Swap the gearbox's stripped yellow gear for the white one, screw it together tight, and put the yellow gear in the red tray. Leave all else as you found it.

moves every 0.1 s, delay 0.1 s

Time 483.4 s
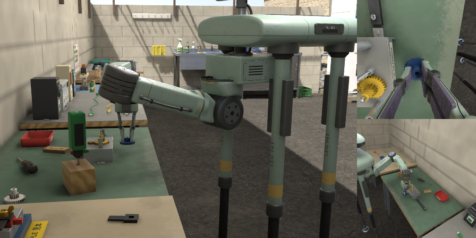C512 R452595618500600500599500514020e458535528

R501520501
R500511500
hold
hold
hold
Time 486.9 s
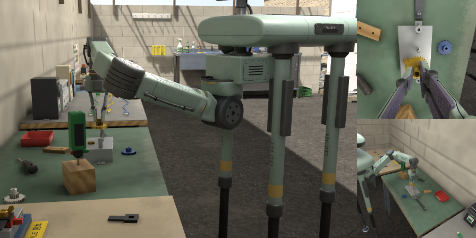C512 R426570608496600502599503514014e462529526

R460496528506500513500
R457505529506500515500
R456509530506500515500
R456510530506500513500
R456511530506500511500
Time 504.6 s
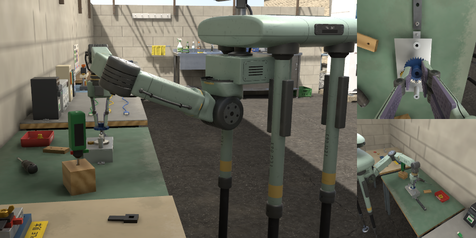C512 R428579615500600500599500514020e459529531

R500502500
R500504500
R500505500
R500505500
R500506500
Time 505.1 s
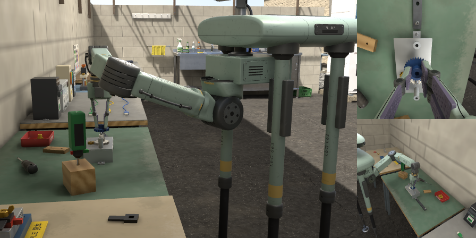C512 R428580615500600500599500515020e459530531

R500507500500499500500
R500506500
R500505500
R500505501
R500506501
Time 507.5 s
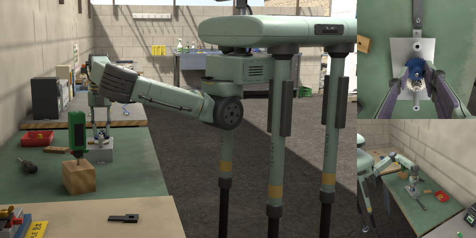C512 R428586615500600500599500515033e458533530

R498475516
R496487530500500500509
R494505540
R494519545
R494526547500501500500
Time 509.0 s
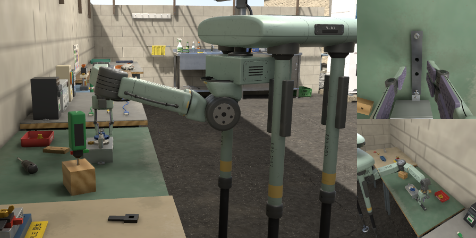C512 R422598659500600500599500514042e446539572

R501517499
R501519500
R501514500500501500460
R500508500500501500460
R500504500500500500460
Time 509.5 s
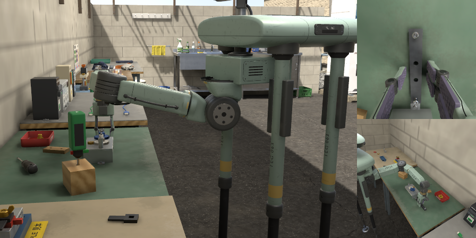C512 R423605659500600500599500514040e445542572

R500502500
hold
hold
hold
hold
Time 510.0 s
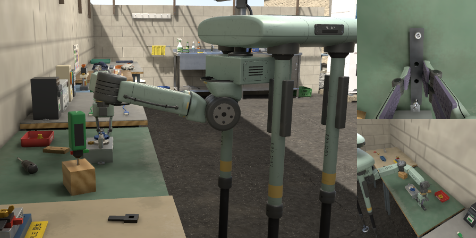C512 R423606659500600500599500514024e445543572

hold
R500483500
R500465499
R500452497
R501448492
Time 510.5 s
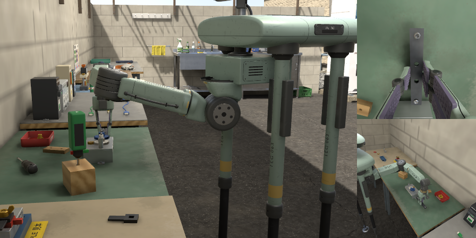C512 R423593658500600500599500514024e447537571

R502453481
R504463469
R506478457
R507493448
R507500445
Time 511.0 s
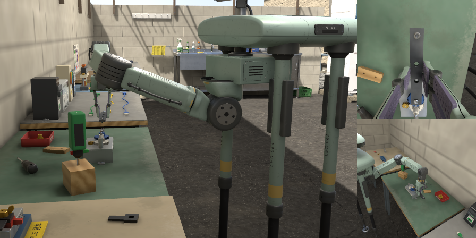C512 R425577643499600500599501514024e450528560

R507501446
R507501445
R507502447
R506509462
R504515477
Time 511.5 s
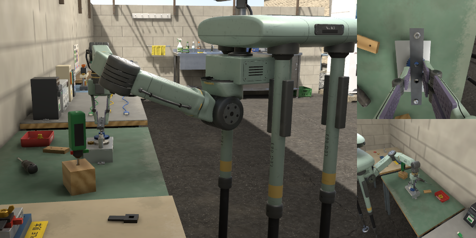C512 R429579613500600500599500514024e460529529

R501511490
hold
hold
hold
R500502500
R500504500
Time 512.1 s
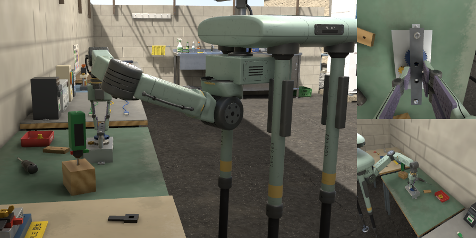C512 R429582610500600500599500514024e461531527

R499505501
R499505501
R500505501e498506499
R500504501500499500500
R500503501
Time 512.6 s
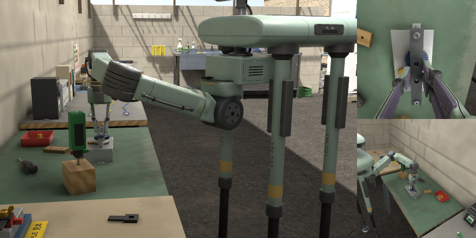C512 R429584611500600500599500514024e460532527

hold
hold
R500500500
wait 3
R500500500500500500512
hold
hold
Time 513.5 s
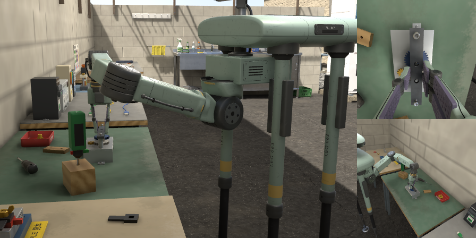C512 R429585611500600500599500515025e460533527

hold
hold
hold
R500497500
R500485500
R500472498500500501500
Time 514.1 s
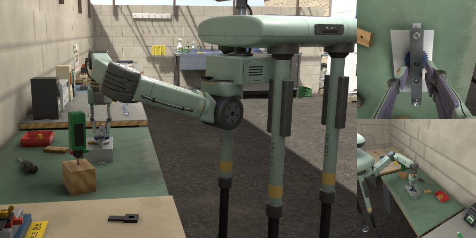C512 R429583611500600500599500515036e460532527

R499465490501499504500
R498463480501497507532
R497469467501495510500
R496475458502494514500
R495478453502494515500
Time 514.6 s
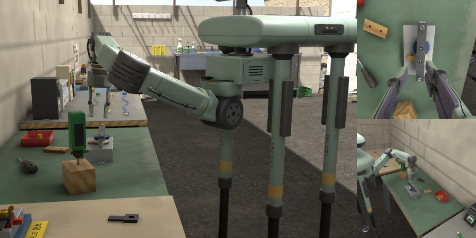C512 R428566600487599501597512520036e472524515

R495480453501494514500
R494481452501494511500
R495483452501493506500
R496485451501493500500e525508480
R496487451500493496500e519507485
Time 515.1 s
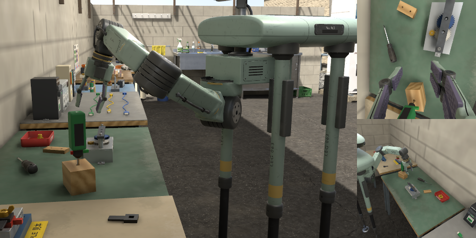C512 R426556577468595502590530531061e488526501

R496489451500493491500
R497490451500493487500
R497492452500494485500
R497493455500494484500
R498494462500495486500e502488505
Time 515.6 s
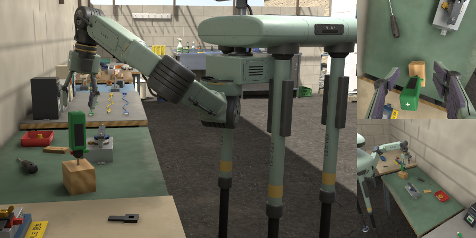C512 R424550547488599500590511543068e495527497

R499495474500496491500e506484505
R500497486e504488504
R500499496499499499500
hold
hold
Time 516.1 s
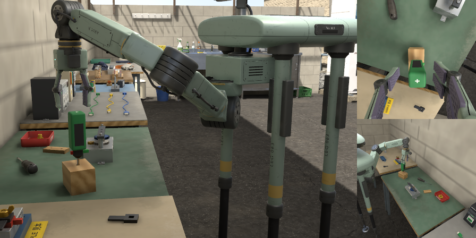C512 R424548537500600500588500547068e497522498

R502516496
R504533490
R506544485
R508546485500500500488
R506540490e514513489
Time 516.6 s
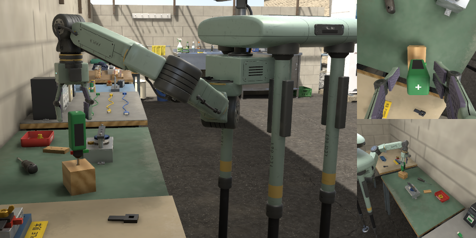C512 R426562533500600500588500548068e502531492

R503529495500500500460e512500495
R501517498500500500460e508497498
R500506499500500500460
R500501500500500500460
R500500500500500500490
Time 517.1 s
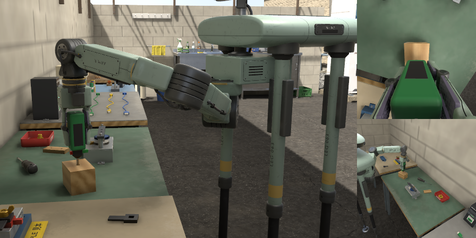C512 R427573531500600500588500548042e505531490

R500500500500500500490
R500500500500500500490
hold
hold
R500484500
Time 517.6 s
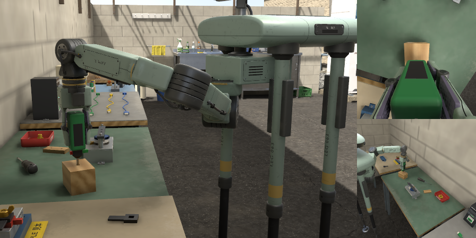C512 R427573531500600500588500548042e505531490

R500468500
R500458501
R500456503
R501468518499503504500
R502483535497505509500
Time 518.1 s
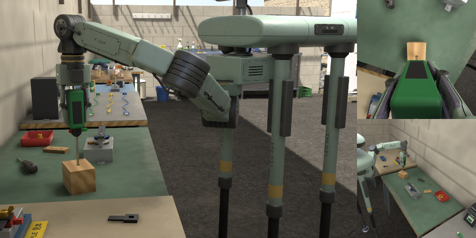C512 R427555534497600500589503546042e504523495

R502496546496507512500
R502504552496508513500
R502507554496507513500e487501505
R502507554496507513500e478507506
R502507553496508513500e471509509
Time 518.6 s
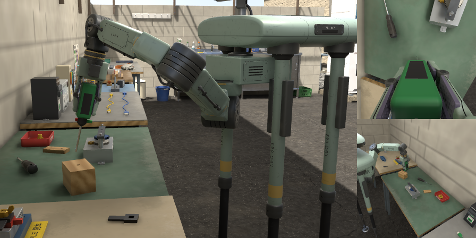C512 R428556561473596492590528533042e499521498

R503507555496508514500e468507513
R503506554497508514500e470500518
R502507555497508513500e465501524
R501508554496508513500e464498529
R500512548496507512500e465501530
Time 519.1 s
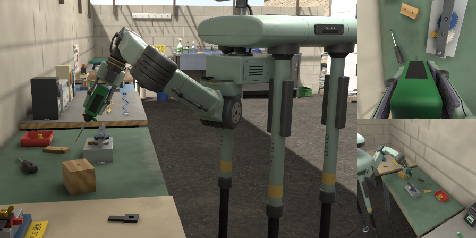C512 R429561591448585491583553517042e480522510

R496521532498505509500e470513521
R492530517499503505500e478518511
R495528505
R501519501
R506511500
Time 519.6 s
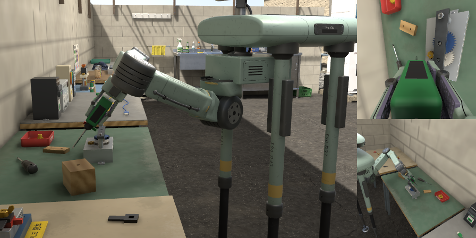C512 R427573601440580492579560511042e470527516

R507507500
hold
R502501499
hold
hold
R496488497500500497500
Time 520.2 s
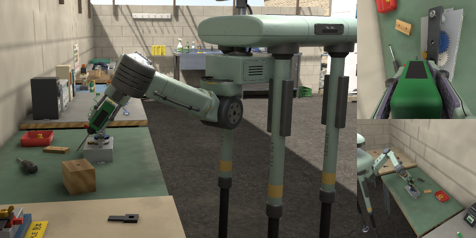C512 R429575601441580492579560511042e470528516

R492475494501500494500
R495463490502500489500
R500456487502500485500
R503454487502500483500e503493502
R504456488502500482500
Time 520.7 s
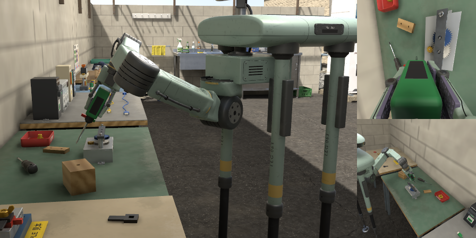C512 R427559596457590494589543513042e473525514

R505468492502500483500
R506479496502500483500
R506489498502500483500
R506496500502500483500
R505503501501500487500
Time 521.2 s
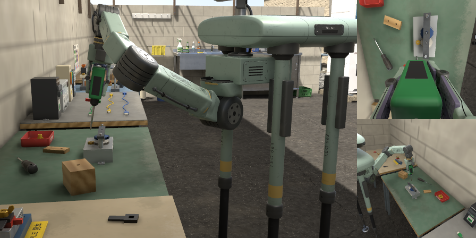C512 R430546593485599499598515513042e471523518

R503507501500500492500
R502505500500500496500
hold
hold
R501499500
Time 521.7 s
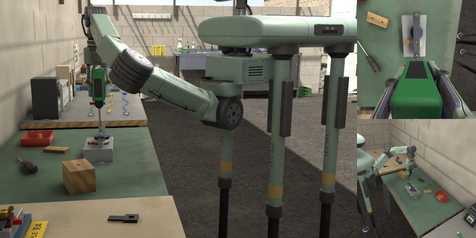C512 R431548593500600500599500514042e468525520

R502499500
R502499500
hold
hold
R500500500
R500504500
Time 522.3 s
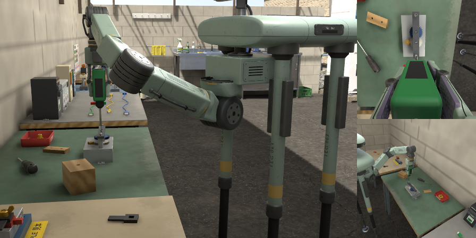C512 R432548593500600500599500513042e469525520

R500508500
R500508500
R500508500
R500507500
hold
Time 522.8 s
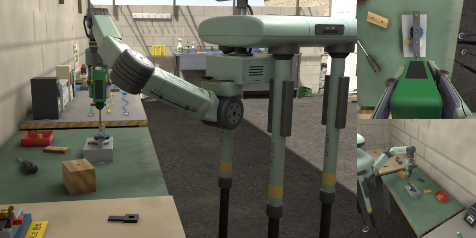C512 R432549593498600499599502514042e469525519

R500506500
hold
hold
hold
R500506500
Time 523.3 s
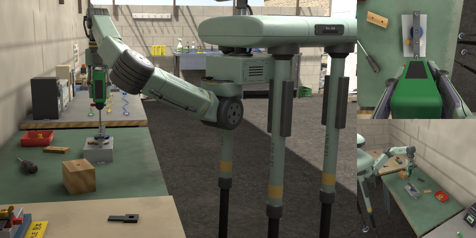C512 R432550593498600499599502514042e469525519

hold
hold
R500506500
hold
hold
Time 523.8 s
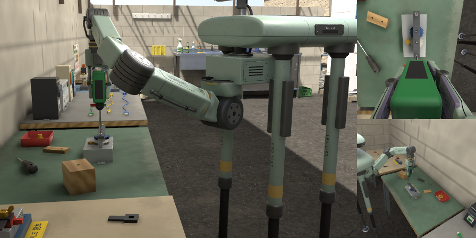C512 R432550593499600500599502514042e469525519

R500506500
hold
hold
R500506500
hold
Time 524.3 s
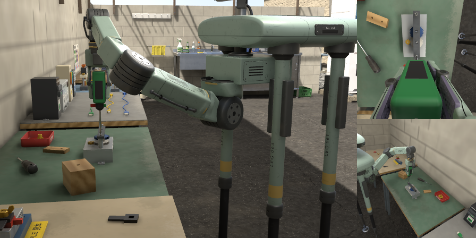C512 R432550593499600500599501514042e469525519

R500506500
hold
R500506500
hold
R500506500
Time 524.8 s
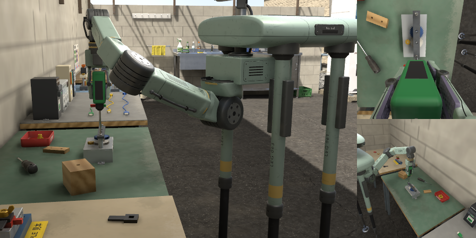C512 R432550593499600500599501514042e469526519

hold
R500506500
hold
R500506500
hold
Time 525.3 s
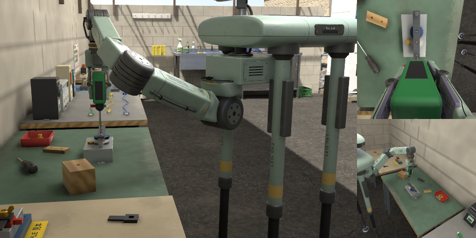C512 R432551593499600500599501514042e469526519

R500507500
hold
R500505500
hold
R500506500
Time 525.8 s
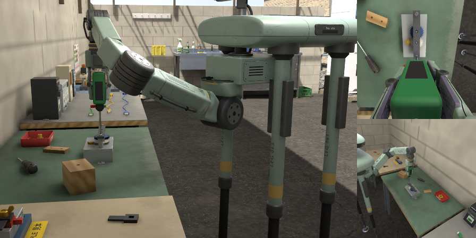C512 R432551593499600500599501514042e469526519

hold
hold
hold
R500507501
hold
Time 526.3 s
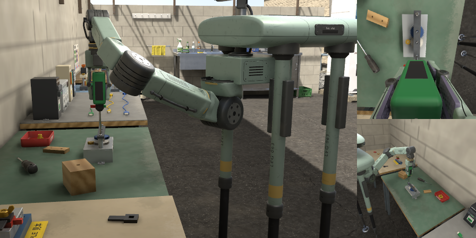C512 R432551593499600500599501516042e469526519

hold
R500503501500500499500
R500501501500498499500
R501500500500497499500
R501497501500497499500
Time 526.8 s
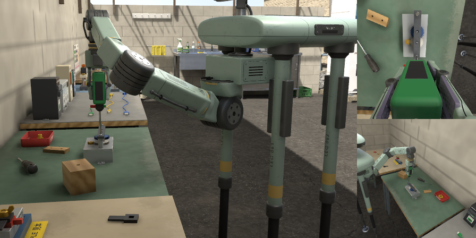C512 R432551593499600499599501517042e469525519

R501488502
R500479508
R497483523
R494493539500502500500
R493499547500503500500
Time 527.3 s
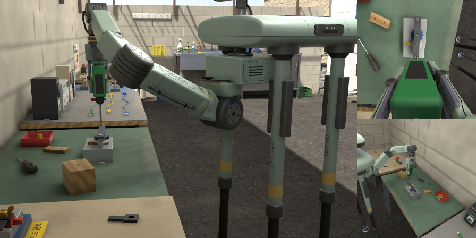C512 R431545600500600500598500519042e465520528

R493499548
R494499547501502501500
R494500545501503501500
R496507533
R498512517
